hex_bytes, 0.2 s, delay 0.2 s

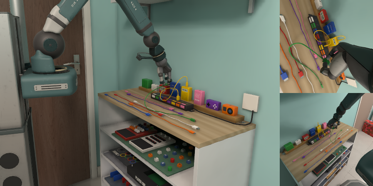R 129 247 1139, 10 93 -35, 59 22 78, 4, tips 18 33 106, 18 60 108, 7 44 63. Base. Camera 376, 0 24 97, 100 -1 0

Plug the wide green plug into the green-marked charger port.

7578418587928B39A2FFF800800800800800800800800800800800800
